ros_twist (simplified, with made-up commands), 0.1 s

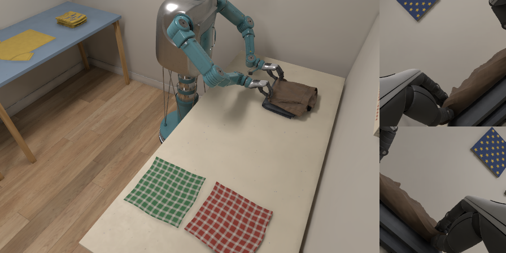R 586 -82 839, 72 -7 -69, 68 -7 73, 2, tips 16 33 124, 22 50 125, 7 50 126. L 604 109 840, 73 -7 -68, -68 6 -73, 3, tips 15 -35 125, 22 -53 125, 9 -52 127. Base. Camera 677 -1448 1852, -29 65 -71, 91 42 0

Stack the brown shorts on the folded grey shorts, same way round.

right_twist: {linear: {x: -0.016, y: 0.002, z: -0.005}, angular: {x: 0.00, y: 0.00, z: 0.00}}
right_gripper: {position: 0.000}
right_thumb: {thumb_x: 0.000, thumb_y: 0.000, thumb_z: 0.000}
right_index: {index_x: 0.000, index_y: 0.000, index_z: 0.000}
right_middle: {middle_x: 0.000, middle_y: 0.000, middle_z: 0.000}
left_twist: {linear: {x: -0.011, y: 0.002, z: -0.013}, angular: {x: 0.00, y: 0.00, z: 0.00}}
left_gripper: {position: 0.000}
left_thumb: {thumb_x: 0.000, thumb_y: 0.000, thumb_z: 0.000}
left_index: {index_x: 0.000, index_y: 0.000, index_z: 0.000}
left_middle: {middle_x: 0.000, middle_y: 0.000, middle_z: 0.000}
cmd_vel: {linear: {x: 0.000, y: 0.000}, angular: {z: 0.00}}
